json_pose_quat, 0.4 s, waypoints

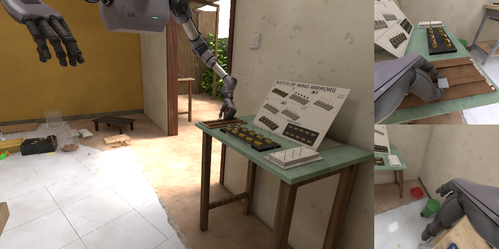R 454 -448 374, -8 16 -98, 93 37 -1, 96, tips 15 -12 123, 26 105 124, 5 106 125, -16 106 122, -40 102 103. L 186 466 6, -14 -51 -85, -99 13 9, 12, tips 15 -27 125, 22 -64 126, 5 -44 75, -11 -40 67, -27 -38 60. Base. Camera 1041 -566 384, -72 62 -30, 65 76 1
{"right": {"position": [0.454, -0.448, 0.374], "rotation": [0.078, -0.558, -0.825, -0.046], "gripper": 0.096, "thumb": [0.015, -0.012, 0.123], "index": [0.026, 0.105, 0.124], "middle": [0.005, 0.106, 0.125], "ring": [-0.016, 0.106, 0.122], "little": [-0.040, 0.102, 0.103]}, "left": {"position": [0.186, 0.466, 0.006], "rotation": [0.233, 0.644, -0.714, 0.146], "gripper": 0.012, "thumb": [0.015, -0.027, 0.125], "index": [0.022, -0.064, 0.126], "middle": [0.005, -0.044, 0.075], "ring": [-0.011, -0.040, 0.067], "little": [-0.027, -0.038, 0.060]}, "base": [0.000, 0.000, 0.000]}

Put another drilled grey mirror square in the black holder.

{"left": {"position": [0.187, 0.466, 0.016], "rotation": [0.215, 0.648, -0.718, 0.134], "gripper": 0.000, "thumb": [0.016, -0.038, 0.122], "index": [0.021, -0.053, 0.122], "middle": [0.005, -0.044, 0.072], "ring": [-0.011, -0.040, 0.063], "little": [-0.027, -0.038, 0.057]}}
